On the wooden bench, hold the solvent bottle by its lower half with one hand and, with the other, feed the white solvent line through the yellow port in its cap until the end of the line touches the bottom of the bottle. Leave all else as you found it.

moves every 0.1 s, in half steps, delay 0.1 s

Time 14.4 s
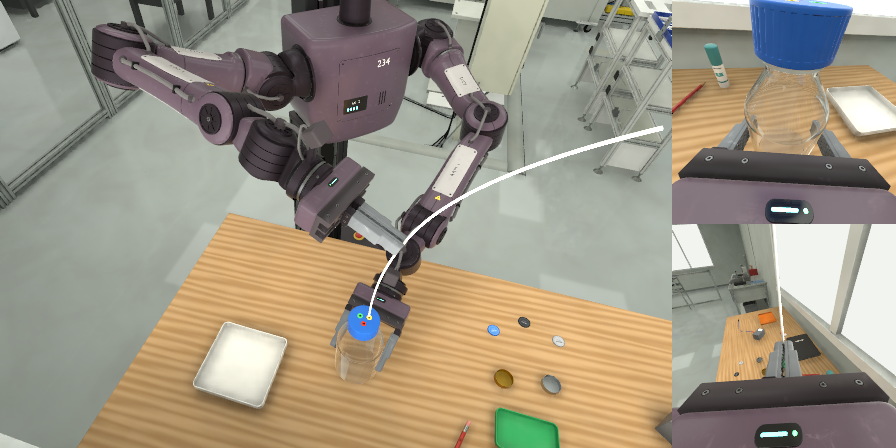C548 R526600331581527447445500416002e414584420 L518684330456542421413500549084e590629445

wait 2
R500498504
R500500504
hold
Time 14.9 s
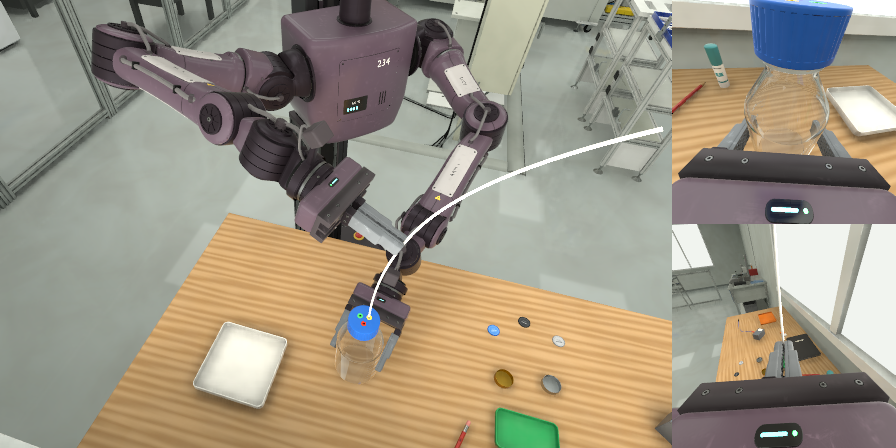C548 R526600331581527447445500416002e414584420 L518684330456542421413500549084e589629445

R502500504
R502500504
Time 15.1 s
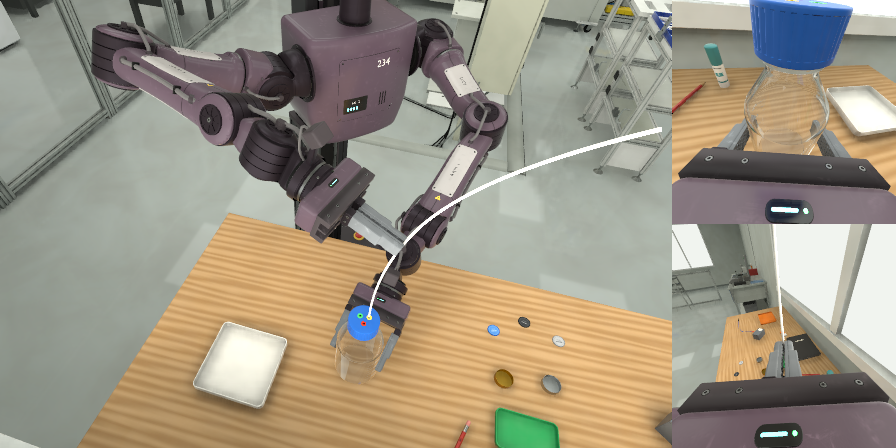C548 R526600331581527447445500416002e414584420 L518684330456542421413500549084e590629445

R503500505
R501502506
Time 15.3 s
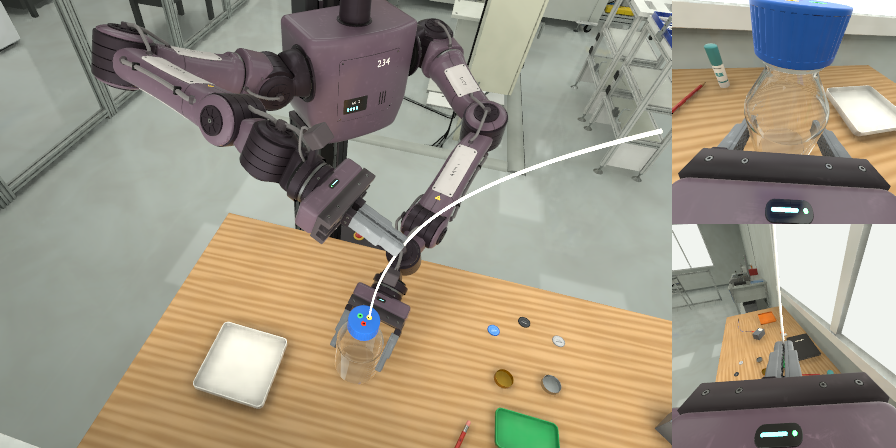C548 R527600332581527447445500416002e414584420 L518684330456542421413500549084e590629445

R500504504
R499506503
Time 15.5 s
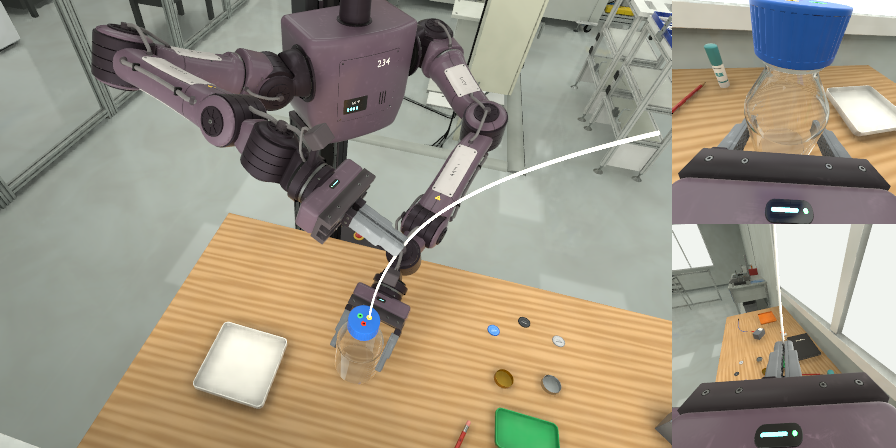C548 R527601332581526447445500416002e414584420 L518684330456542421413500549084e589629445

R502510504
R502512504
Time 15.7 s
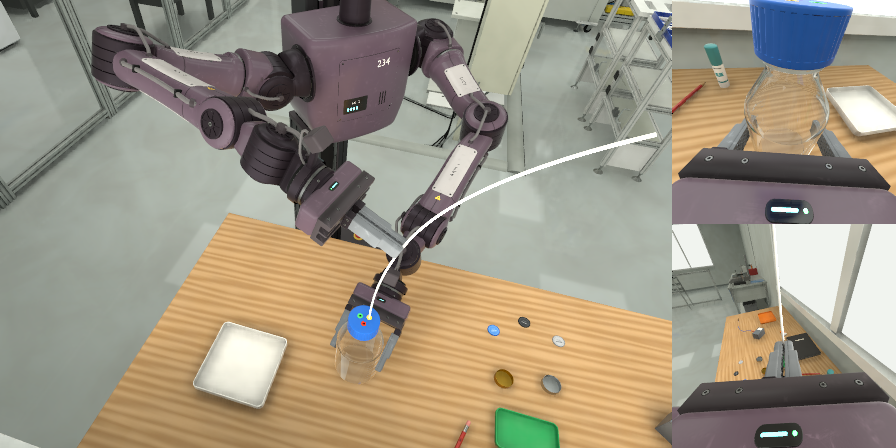C548 R527602332581526447445500416002e414585420 L518684330456542421413500549084e590629445

R500512504
hold
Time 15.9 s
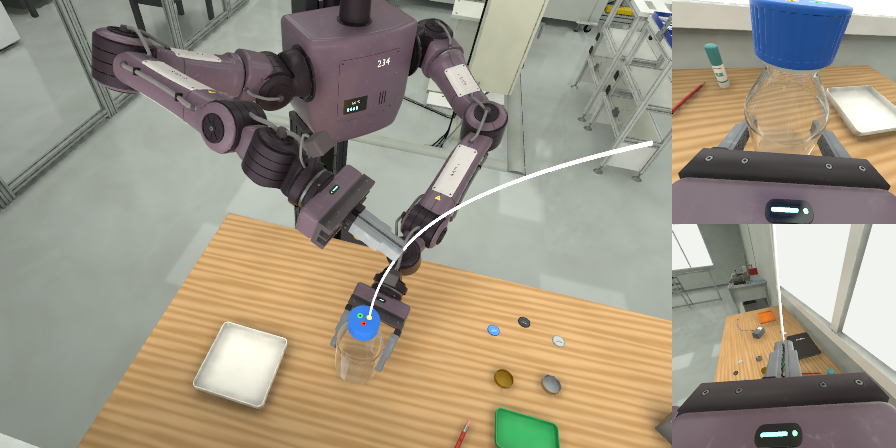C548 R527604332581526447445500416002e413585420 L518684330456542421413500549084e590629445

R500500504
hold
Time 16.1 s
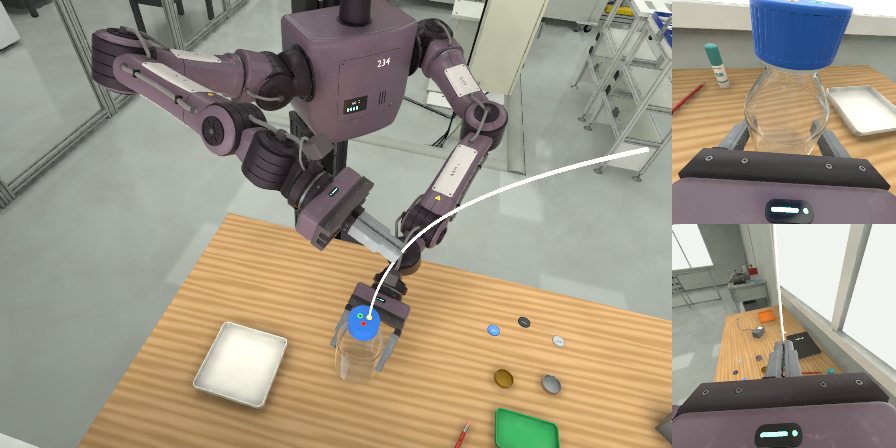C548 R527604332581526447445500416002e413585420 L518684330456542421413500549084e590629445

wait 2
R500508504
R498520505497500499500
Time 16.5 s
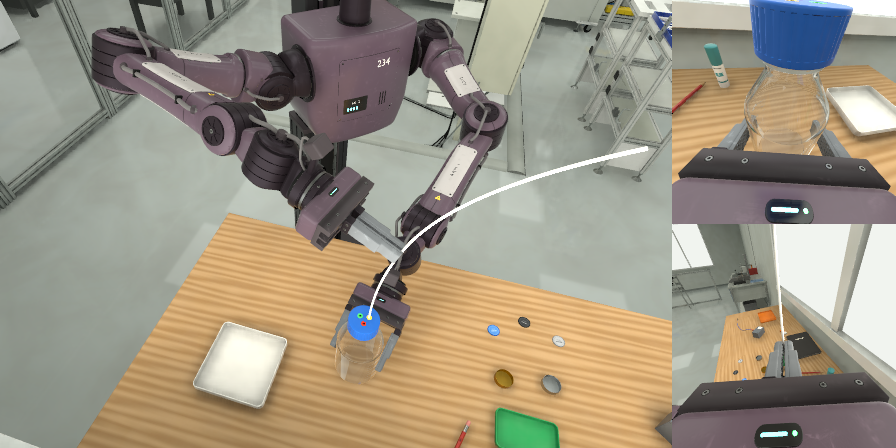C548 R527605332581527447445500416002e413586420 L518684330456542421413500549084e589629445

R495530507496500496500
R492536506497500495500
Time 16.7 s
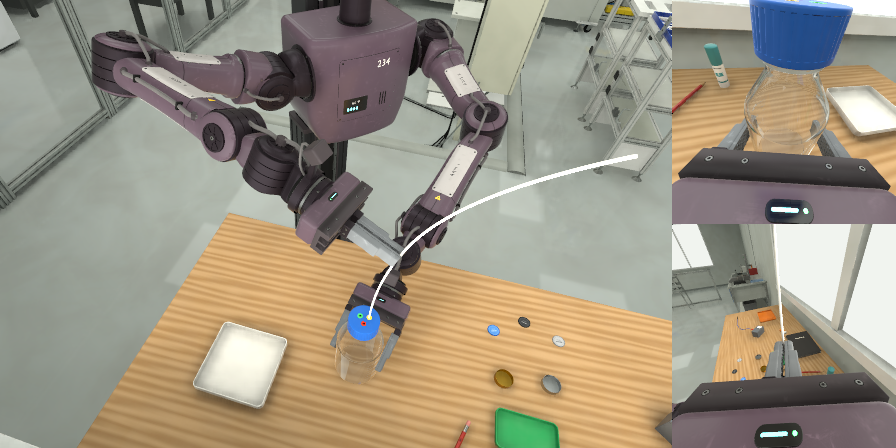C548 R526608332581525447445500416002e412589419 L518684330456542421413500549084e589629445

R492538506497500495500
R493540508496500496500
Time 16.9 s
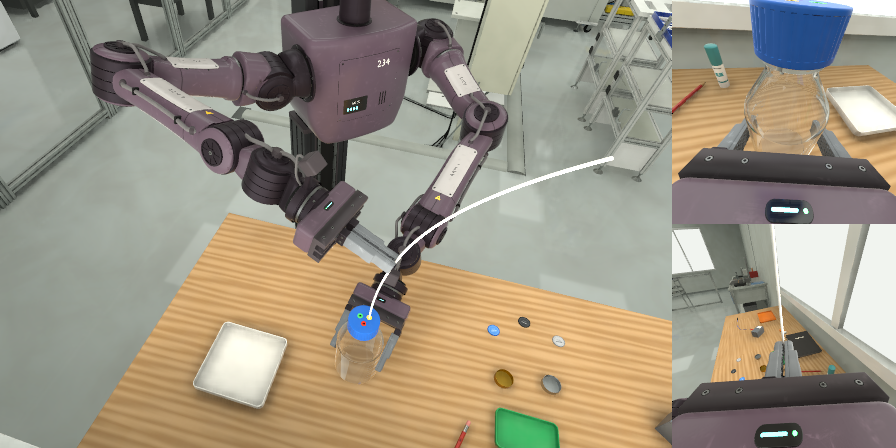C548 R525613332582522447446500416002e410593419 L518684330456542421413500549084e590629445

R495540507496500496500
R495538507497500495500e496526496
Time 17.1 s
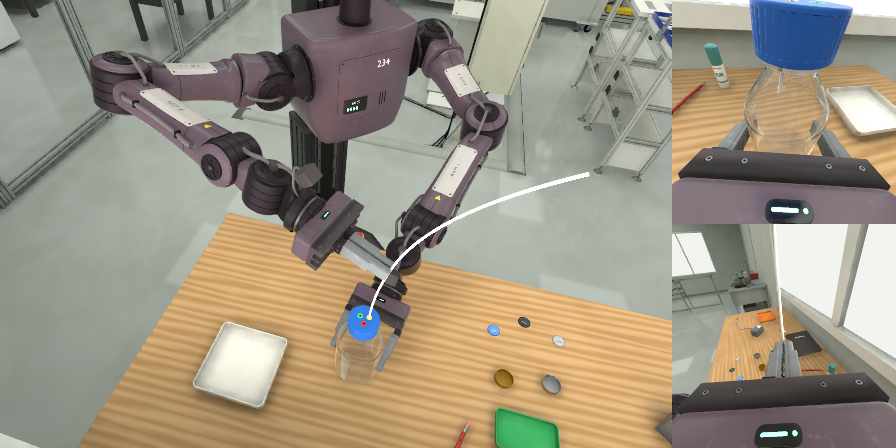C548 R524617333582520447446500416002e409597419 L518684330456542421413500549084e590629445

R495540507497500495500e493524499
R495538507496500496500e495524498
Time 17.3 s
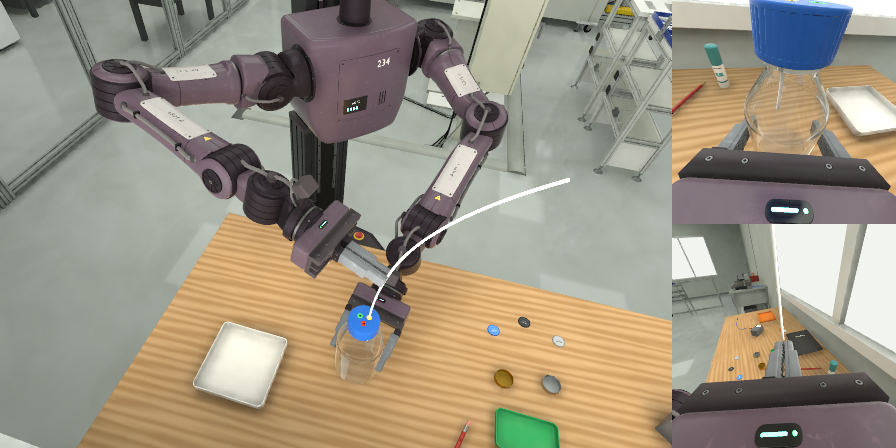C548 R524622333583518446446500416002e408600419 L518684330456542421413500549084e590629445

R495540507496500496500e495526498
R495540507497500495500e496522497
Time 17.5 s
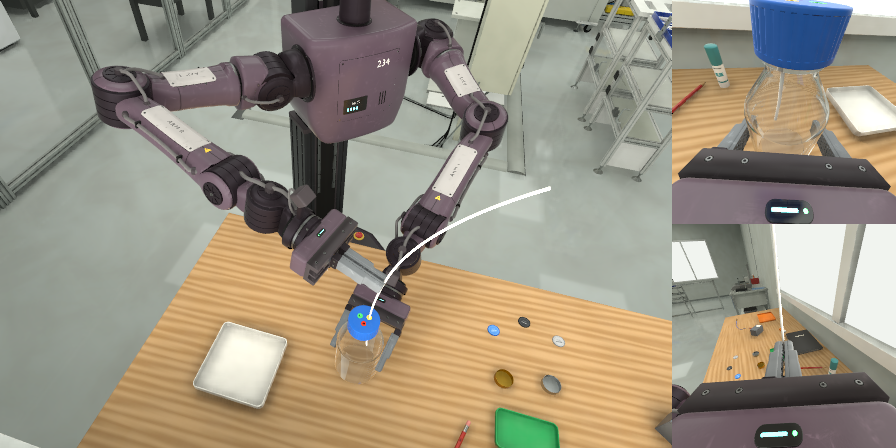C548 R523627333583516446445500416002e408604419 L518684330456542421413500549084e590629445

R495538507496500493500e500514496
R495538507495500494500
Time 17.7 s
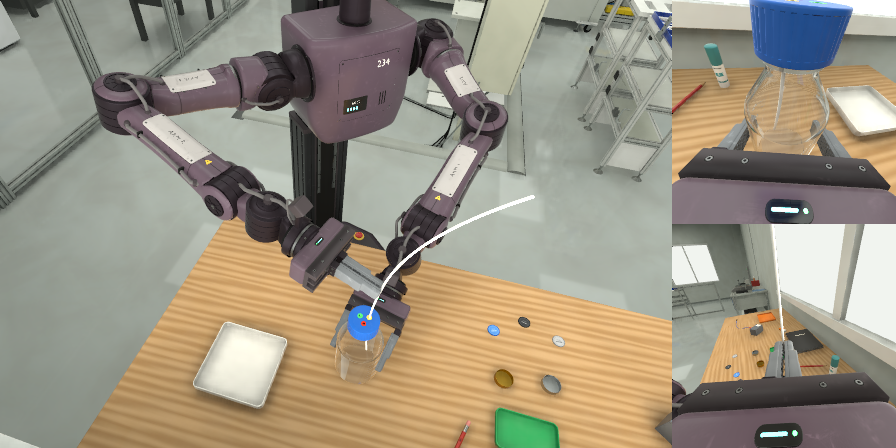C548 R523631333583513446446500416002e407606418 L518684330456542421413500549084e590629445

R495540507496500496500
R496540506497500495500
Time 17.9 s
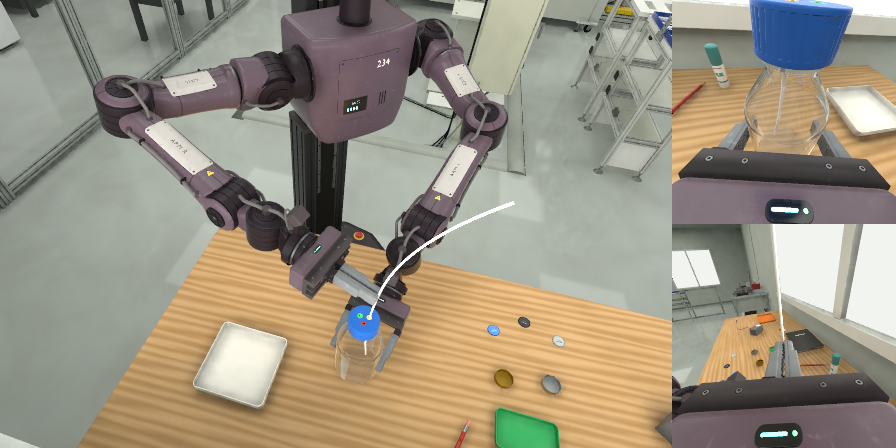C548 R523636334583510446446500416002e408607418 L518684330456542421413500549084e590629445

R496536506497500495500
R496530506496500496500
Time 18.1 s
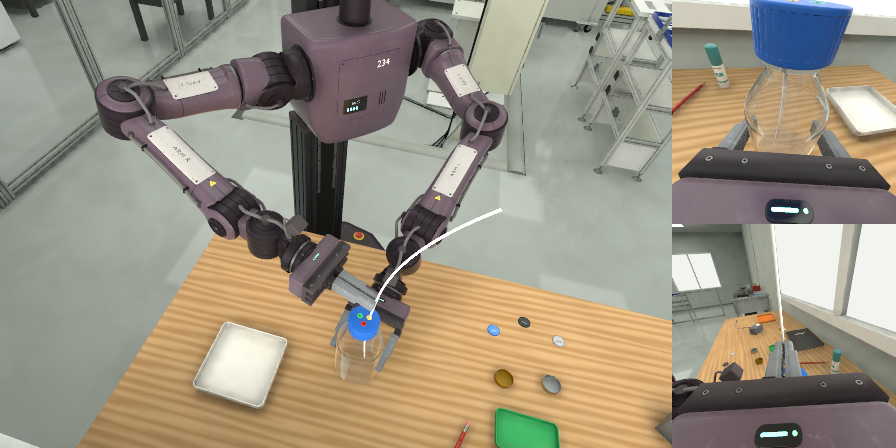C548 R522641334584508446446500416002e409606416 L518684330456542421413500549084e590629445

R498520505
R500514504
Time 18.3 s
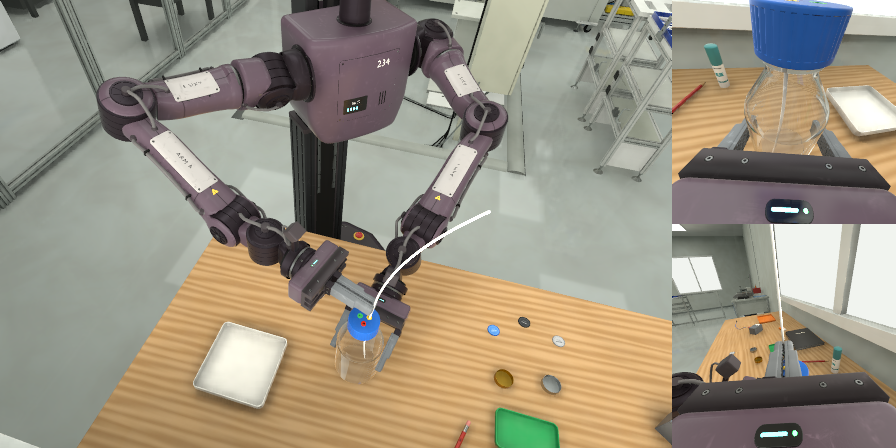C548 R522643334584507446446500416002e410606415 L518684330456542421413500549084e590629445

R499510503499500498500
R497508504
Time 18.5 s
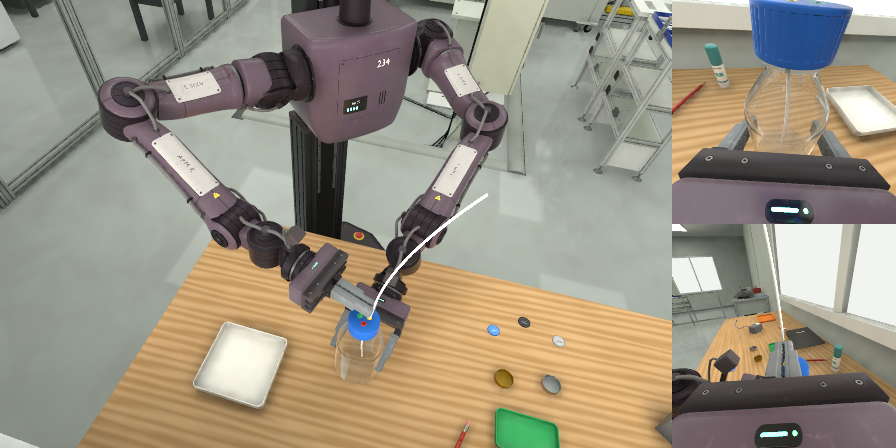C548 R522645334584506446446500416002e411605414 L518684330456542421413500549084e590629445

R498508505
R500506504
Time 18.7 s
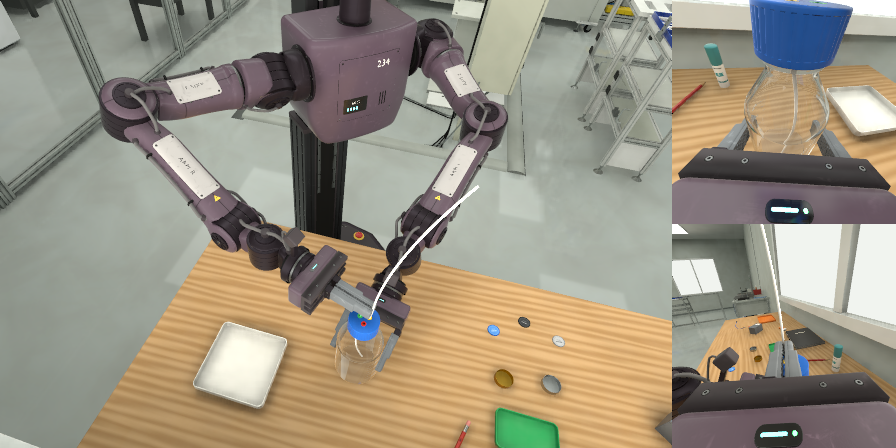C548 R522646334584506446446500416002e411606413 L518684330456542421413500549084e590629445

R499502503
hold
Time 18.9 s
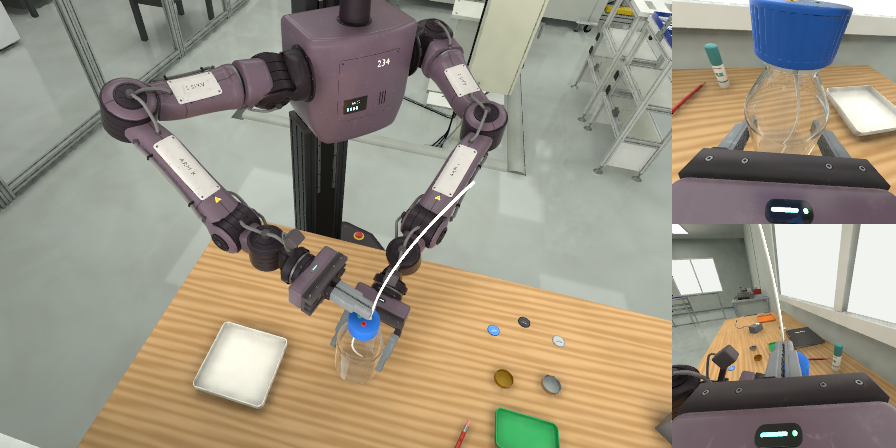C548 R522646334584506446446500416002e412605413 L518684330456542421413500549084e590629445

hold
hold
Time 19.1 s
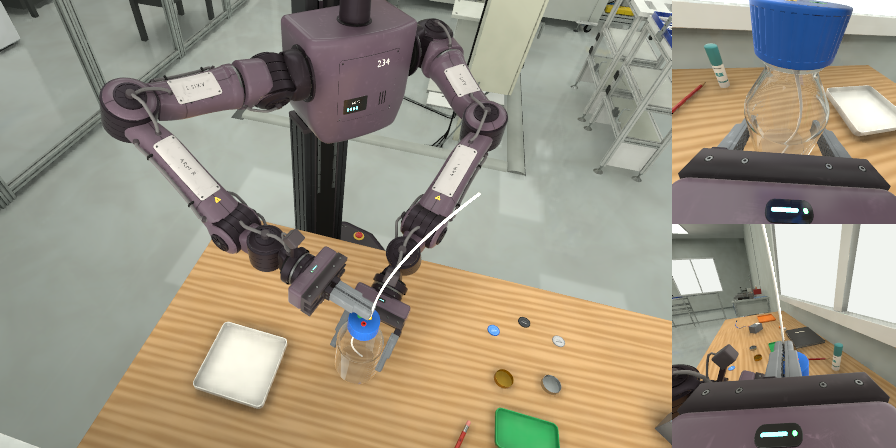C548 R522646334584506446446500416002e412605413 L518684330456542421413500549084e589629445

hold
hold
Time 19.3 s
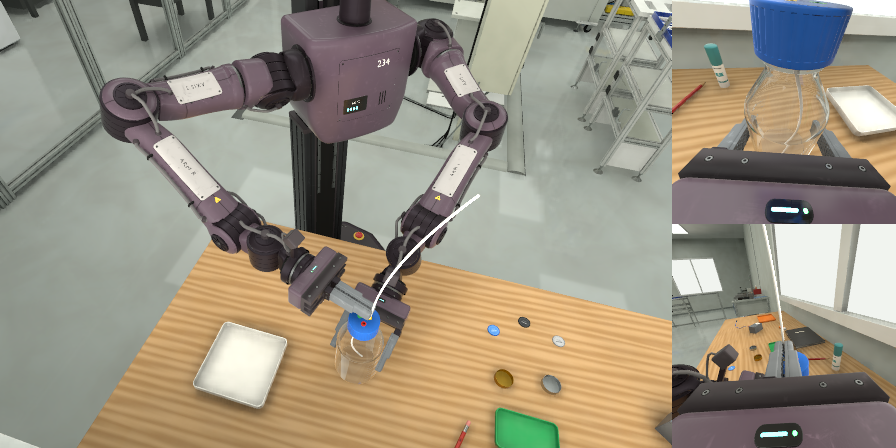C548 R522646334584506446446500416002e412605413 L518684330456542421413500549084e589629445

hold
hold
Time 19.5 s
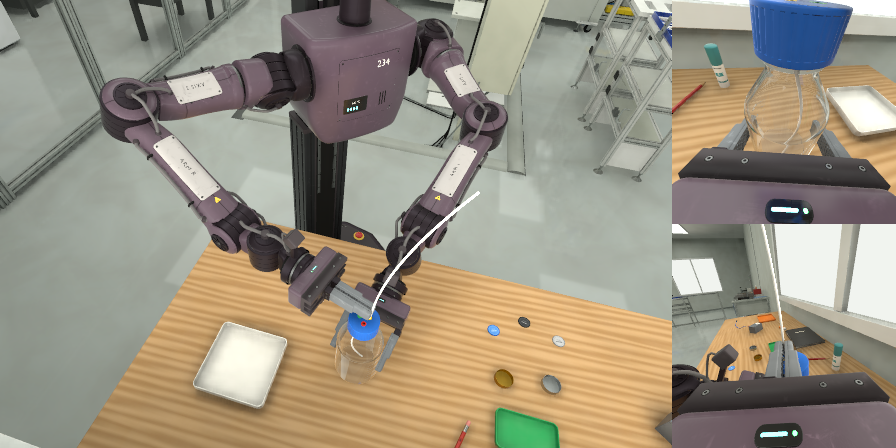C548 R522646334584506446446500416002e412605413 L518684330456542421413500549084e589629445

hold
hold
R499498503499500498524 L501498502498500501526
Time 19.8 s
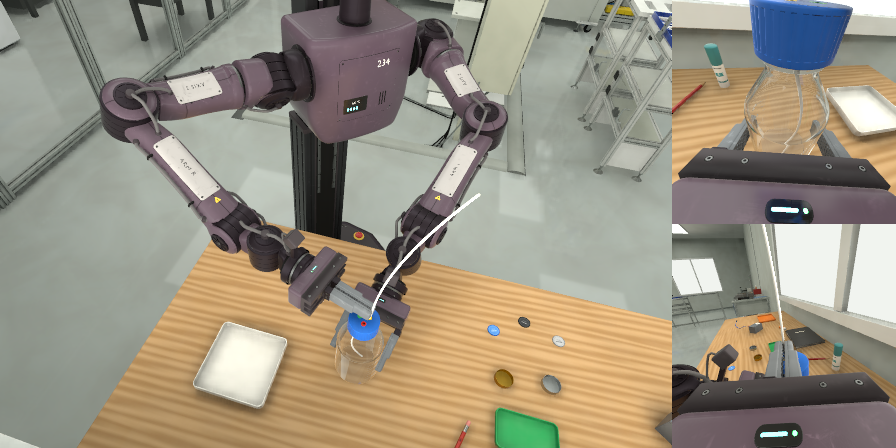C548 R522646334584506446446500416002e412605413 L518684330456542421413500549084e589629445

hold
hold
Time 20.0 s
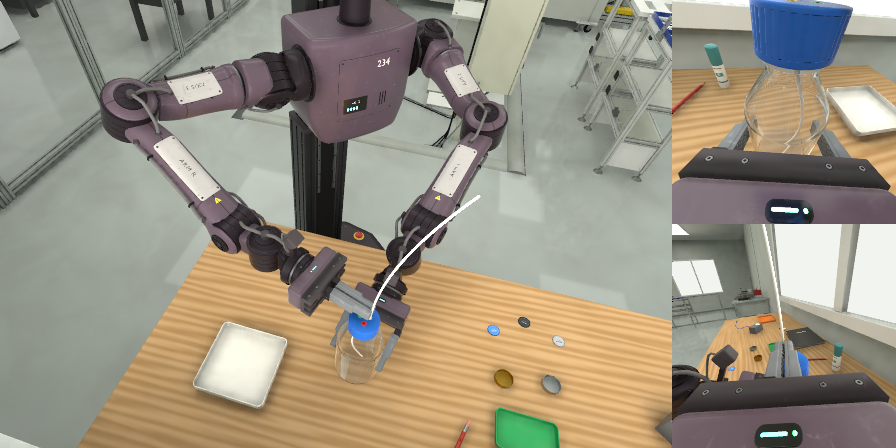C548 R522646334584505446446500416002e412605413 L518684330456542421413500549084e589629445

hold
hold
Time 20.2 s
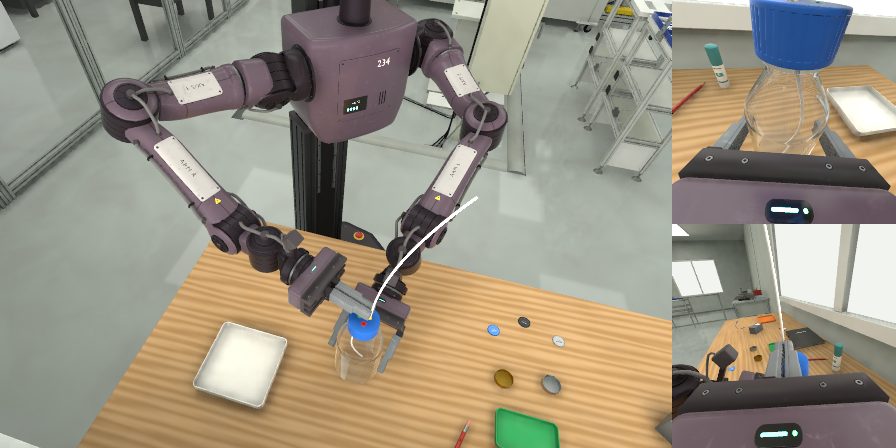C548 R522647334584505446446500416016e412605413 L518684330456542421413500549107e589629445

hold
hold
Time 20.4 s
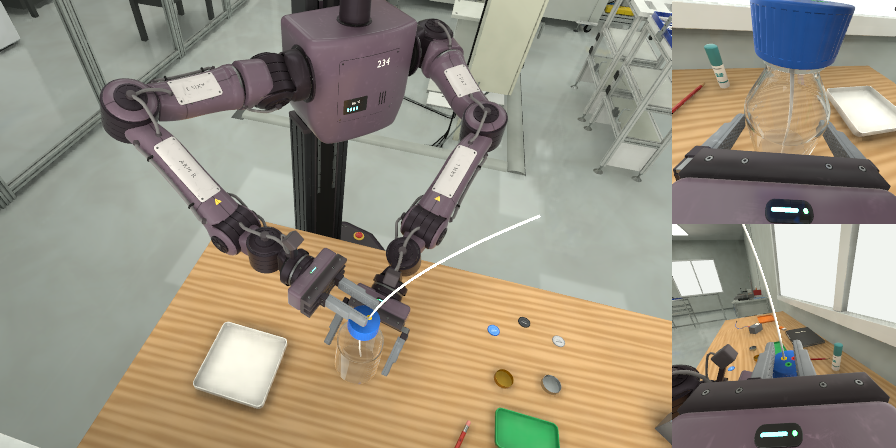C548 R522647334584505446446500416026e412605413 L518684330455542421413500549110e589629445

R491494509498502501500 L506494513
R480492514 L512490523
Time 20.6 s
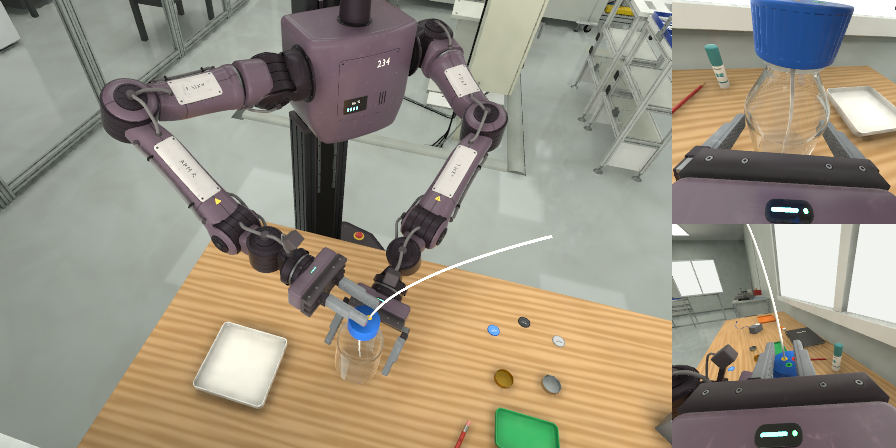C548 R521646334584505445445500416026e411606414 L518683331455542421413500549110e591629445

R474490520e455594558 L514486529
R471488528500498500500e457640580 L517486534
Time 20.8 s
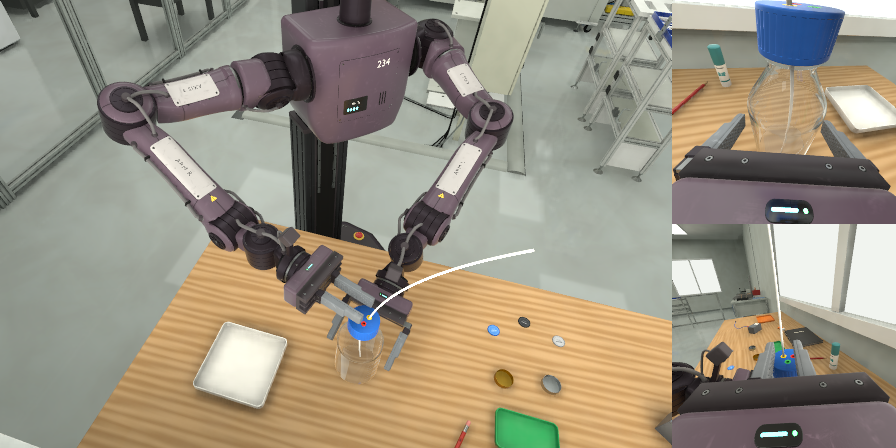C548 R519646335583505445445499417026e406616420 L520682334455542421413500549110e594628447

R463486534e473620580 L521484539
R457488535 L526482543
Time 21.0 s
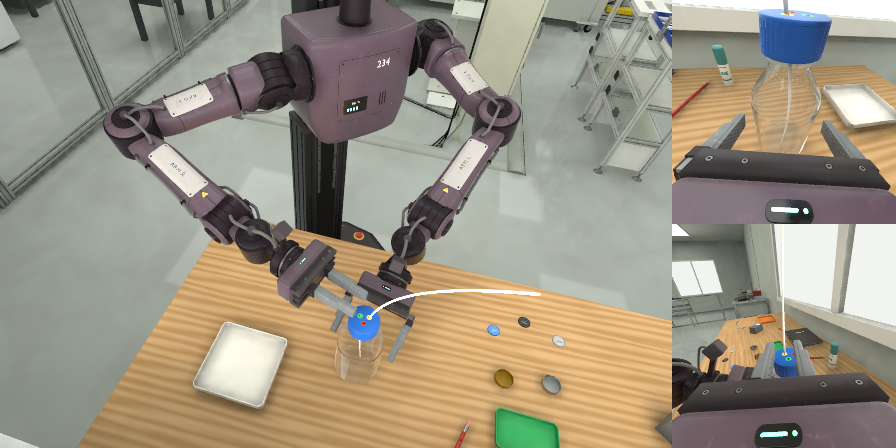C548 R514644339584505446445500416026e402631430 L522681338456542421413500549110e599627448

R455484536 L531480549
R444480541 L534478559
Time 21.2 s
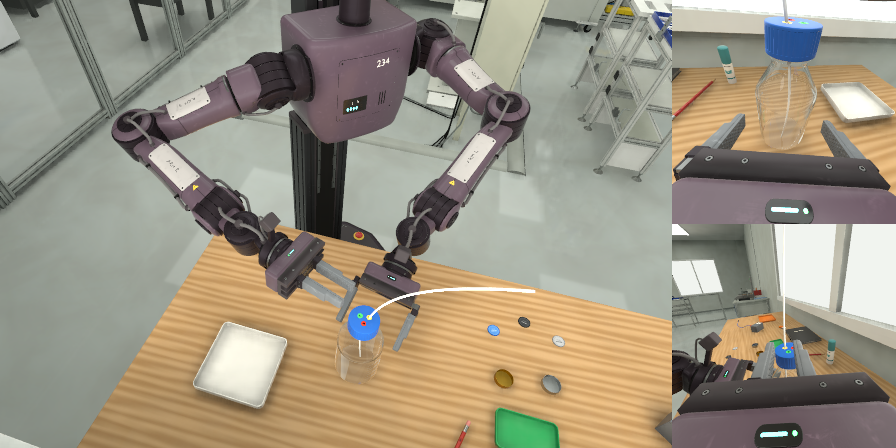C548 R509643342584505446446500416026e401637438 L525679343456542421413500549110e605625451

R443482542 L534478559
R454484534 L527480549
